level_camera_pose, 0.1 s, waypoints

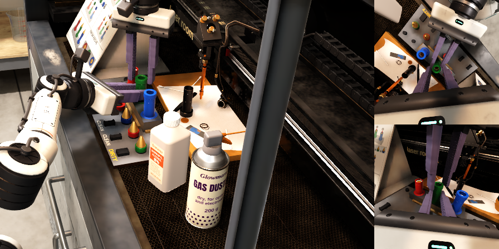R -52 669 1092, 68 32 66, 70 0 -72, 24. L -54 625 1091, 0 100 0, -96 0 27, 36. Base. Camera 726, 5 57 82, 100 -8 0
R487667523568532566570500428024 L487656523500600500404500527036 B500500500

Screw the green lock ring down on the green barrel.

R487667523568533566570500428010 L487656523500600500400500507018
